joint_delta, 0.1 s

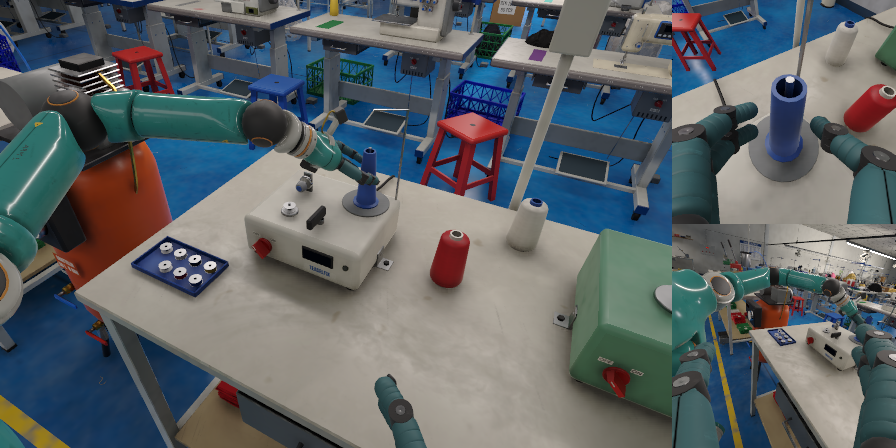R joints 67 29 11 114 116 -87 55, 398 -54 1125, -25 96 -7, 95 26 19, 126, tips 0 -75 146, 12 74 147, -12 74 147. L joints 65 101 -36 101 -117 45 -43, 648 488 1000, 81 13 -58, 15 -99 -1, 49, tips 0 34 146, 12 -32 147, -12 -32 147. Torso joints 387. Camera 378 -165 1419, 25 75 -62, 95 -30 2

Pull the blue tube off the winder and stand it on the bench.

L504484498488491502495479t500488500i500512500m500512500
